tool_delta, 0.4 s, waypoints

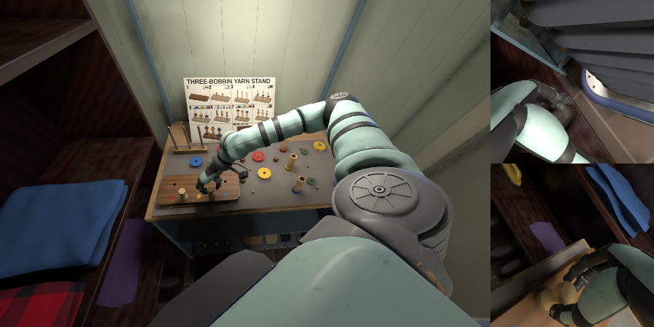R -102 525 308, 1 100 1, -93 1 -36, 27, tips 13 20 104, 18 60 105, 3 59 105. L -211 969 -208, 4 96 -28, 13 -28 -95, 81, tips 13 10 103, 18 -89 104, 3 -90 105. Base. Head -36 48. Camera 1436, 3 77 63, 100 -4 0

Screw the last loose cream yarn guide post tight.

R500502499498501407501t501500500i500500500m500500500 L500500500t500500500 B500500500
